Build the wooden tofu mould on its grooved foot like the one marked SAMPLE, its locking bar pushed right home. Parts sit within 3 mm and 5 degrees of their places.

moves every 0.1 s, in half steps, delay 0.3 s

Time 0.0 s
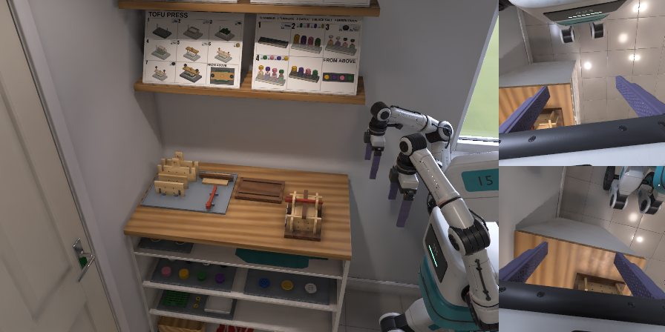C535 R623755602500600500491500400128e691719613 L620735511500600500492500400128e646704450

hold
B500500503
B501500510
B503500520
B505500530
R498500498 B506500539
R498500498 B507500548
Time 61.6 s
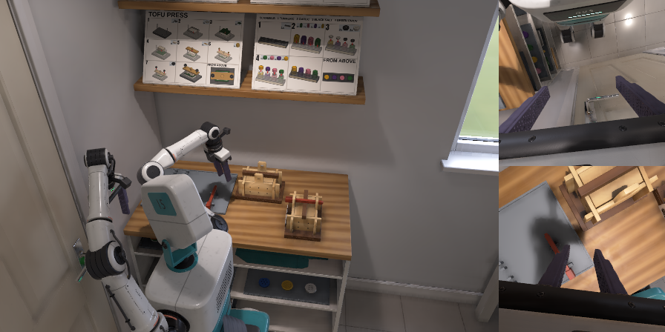C535 R464775611513598514575499434046e407721546 L387735496500600500476500403128e404704432

R461582476483448509500
R479570485488460505500e510490507
R492548494492476504500
R498524498496488502500
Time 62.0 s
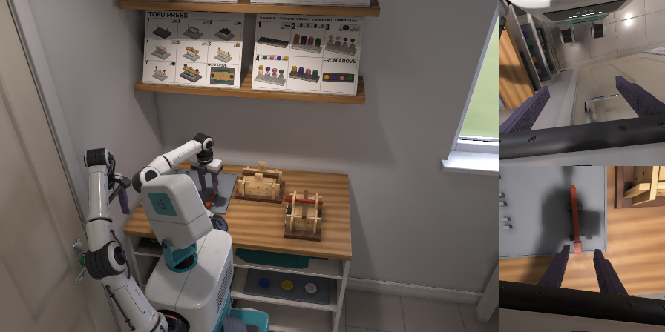C535 R452788604502600505595499468046e406720539 L387735496500600500476500403128e404704432

hold
hold
hold
hold
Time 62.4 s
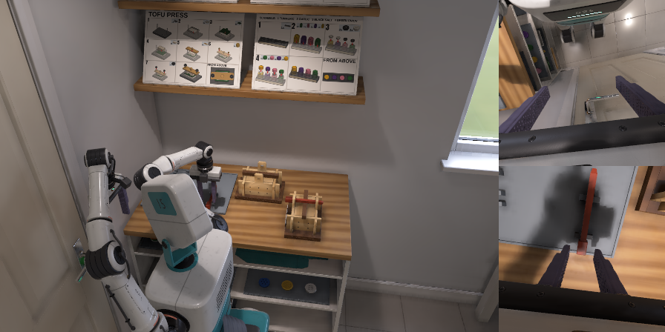C535 R450797602500600500599500484046e408718541 L388735496500600500476500403128e404704432

R500520500
R502538502
R502544502
R500538500
R500520500
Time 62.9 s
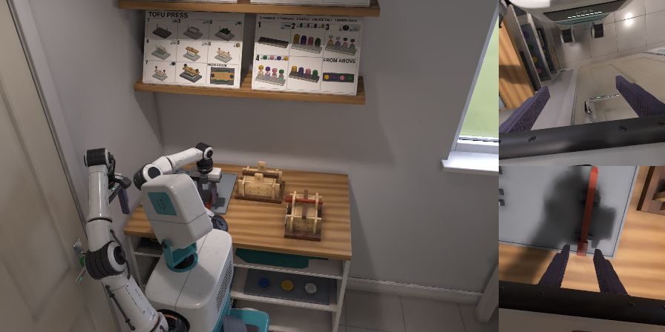C535 R450800602500600500599500484046e407719542 L387735496500600500476500403128e404704432

R500506500
hold
R500500500500500500460
R500500500500500500460
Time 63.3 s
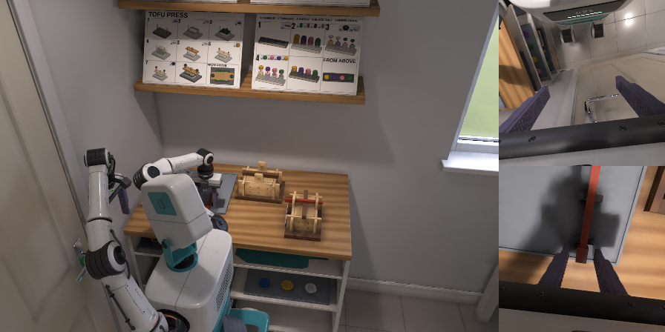C535 R450806602500600500599500484046e406721544 L387735496500600500476500403128e404704432

R500500500500500500460
hold
R500498500500500500473
hold
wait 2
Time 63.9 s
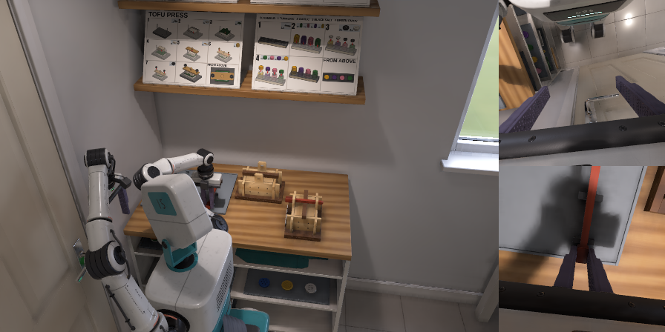C535 R450806602500600500599500484019e406721544 L387735496500600500476500403128e404704432

R500476500
R502448500
R508418496
R521398491e529470476
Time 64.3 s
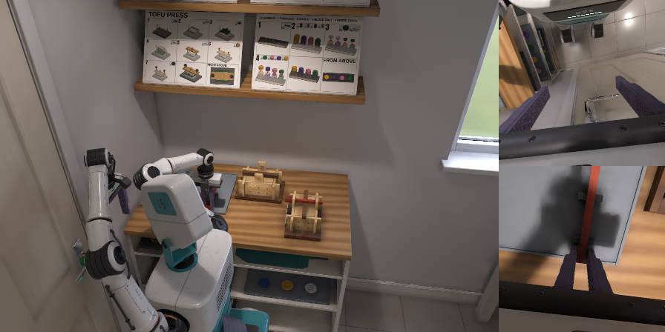C535 R450804602500600500599500484019e406720544 L387735496500600500476500403128e404704432

R547396483
R572408474500502500500
R594434465
R611462458
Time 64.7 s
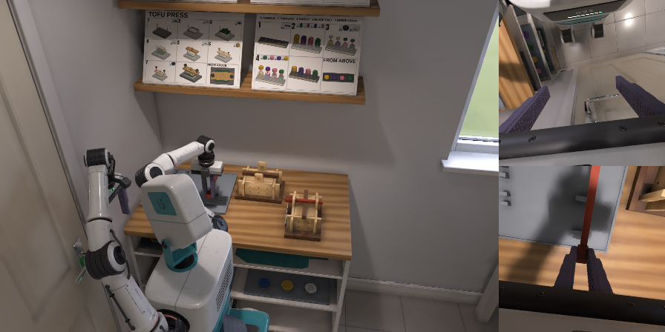C535 R455784600500600500599500484019e412714539 L387735496500600500476500403128e404704432

R619484457e566460506
R621498457e570464508
R615516459498500498500e556478527
R604530462e537490548
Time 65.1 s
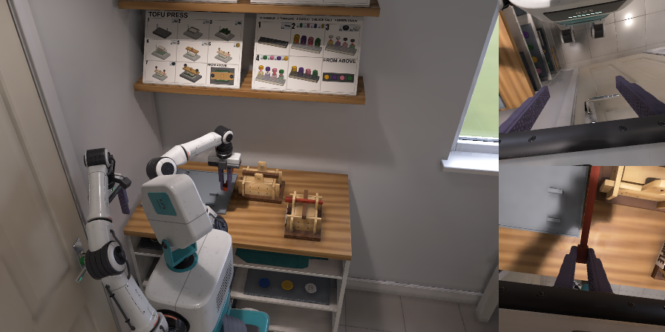C535 R478774592499600501598501483019e425705539 L387735496500600500476500403128e404704432

R570540476e517500551
R533542488e504504536
R510528495e497504516
R502510500500502498500e498502504
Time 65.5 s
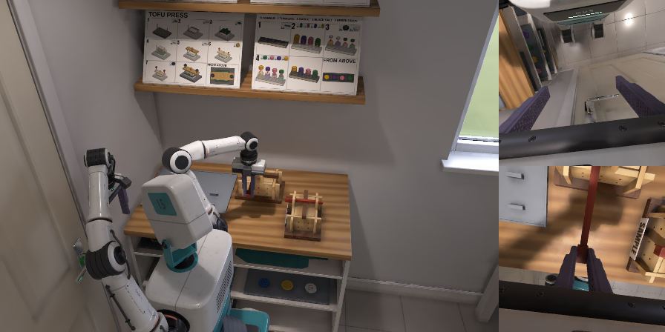C535 R499779584499600500598501483019e435702546 L388735496500600500476500403128e404704432

hold
R500500500500500500500
R500500502
R502502508
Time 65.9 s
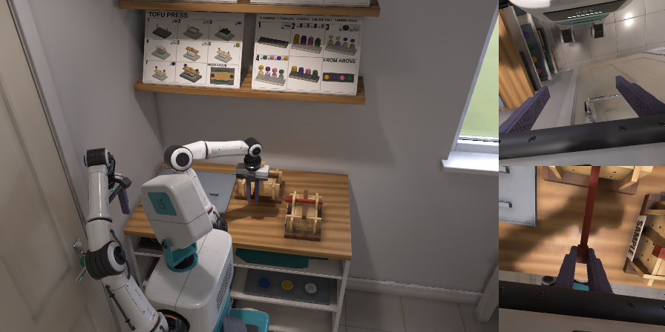C535 R500783584500600500598500482019e435703548 L387735496500600500476500403128e404704432

R503502516
R505502522
R504502526
R506500534e506508532
R508500541e501514546
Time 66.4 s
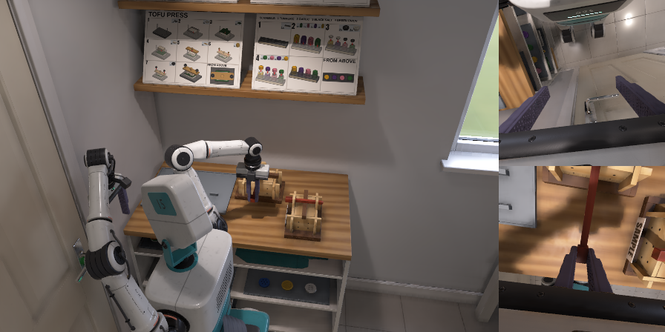C535 R500783586500600500598500482019e436703551 L387735496500600500476500403128e404704432

R507500545e505512544
R509500549502500500500e514508535
R509500549e520506529
R509500549
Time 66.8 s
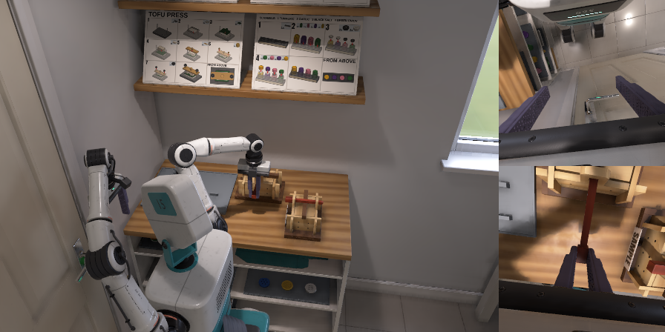C535 R502783594500600499598500482019e437705559 L387735496500600500476500403128e404704432

R507500549
R507500545e510516535
R508500541e504522540
R506500536e506518534
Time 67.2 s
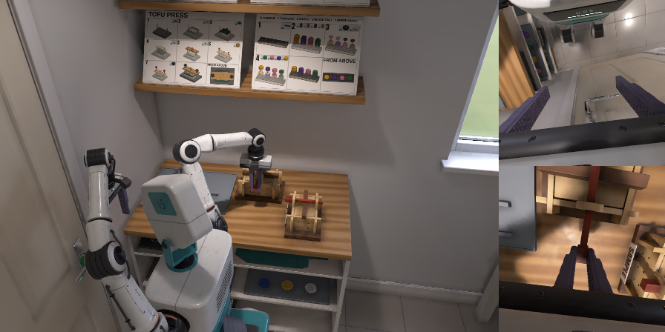C535 R504783603500600500598500482019e440706564 L387735496500600500476500403128e404704432

R506500532
R504500528
R503500522
R503500516
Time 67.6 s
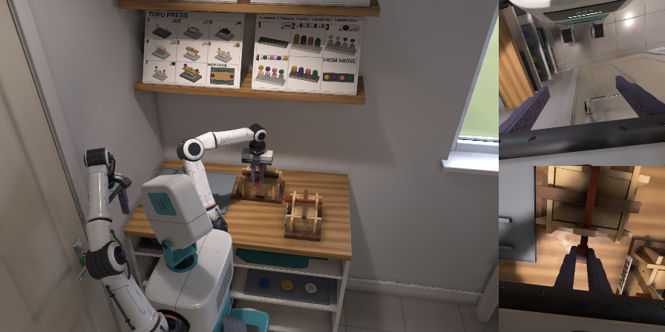C535 R505783612500600500598500482019e442710572 L387735496500600500476500403128e404704432

R504500508
hold
hold
hold
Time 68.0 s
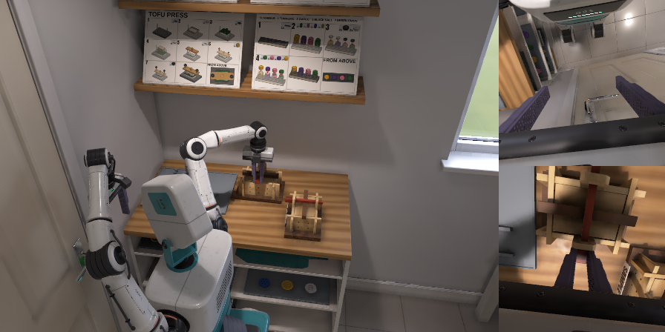C535 R506783618500600500598500482019e445711575 L387735496500600500476500403128e404704432

R500498498
R498498496500500500527
hold
R500500500
hold
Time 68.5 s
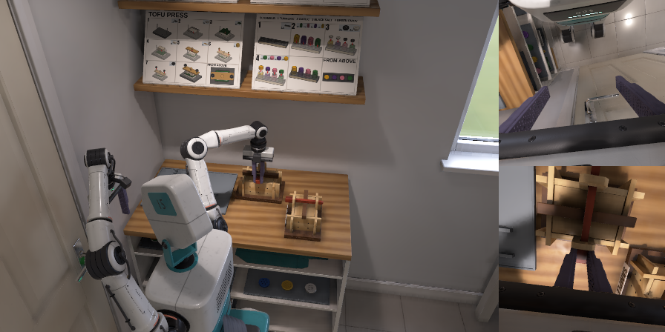C535 R506783617500600500598500482019e444711574 L387735496500600500476500403128e404704432

hold
hold
hold
hold
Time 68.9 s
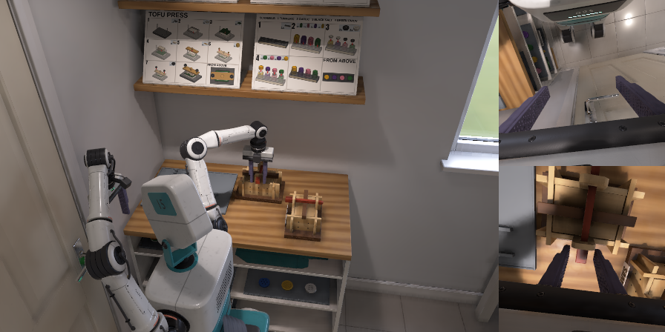C535 R506783617500600500598500482046e444711574 L387735496500600500476500403128e404704432

R500476500
R498448496
R493424482
R488416461
R478432433
R467460408
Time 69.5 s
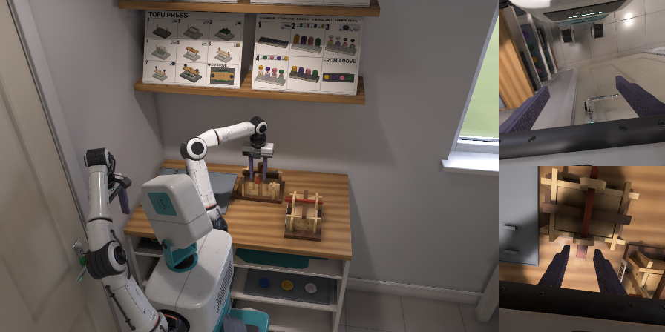C535 R505773616500600500598500482046e444709572 L388735496500600500476500403128e404704432

R464484400
R467496406
R476500426
R485502451
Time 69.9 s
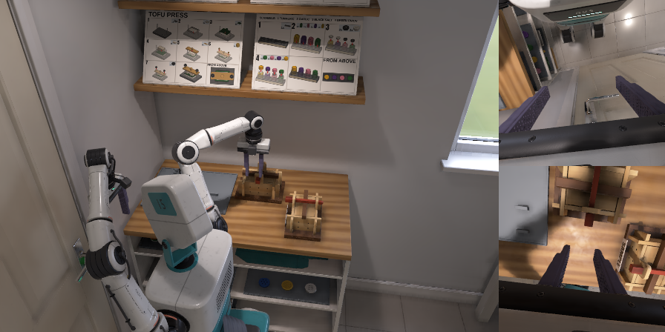C535 R499763598500600501598500482046e436706559 L387735496500600500476500403128e404704432

R493502476
hold
hold
hold
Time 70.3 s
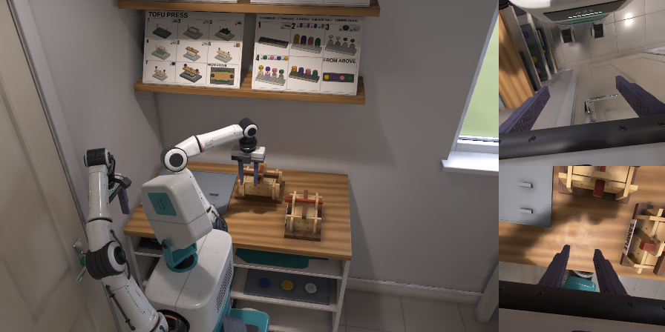C535 R496763587500600501598500482046e430706552 L387735496500600500476500403128e404704432

hold
hold
hold
hold
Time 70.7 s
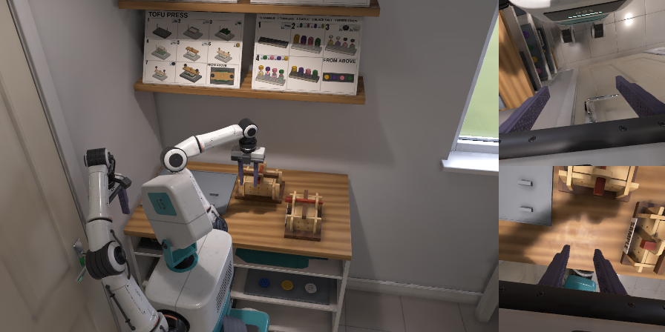C535 R496763586500600500598500482046e430706552 L387735496500600500476500403128e404704432

hold
hold
hold
hold
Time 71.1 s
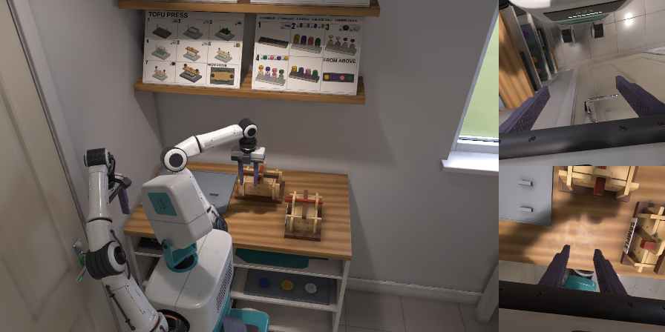C535 R496763587500600500598500482046e430706552 L387735496500600500476500403128e404704432

hold
hold
hold
hold
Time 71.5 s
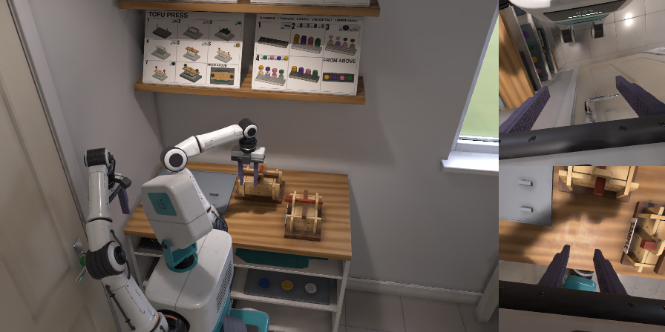C535 R496763587500600500598500482046e430706552 L387735496500600500476500403128e404704432

done
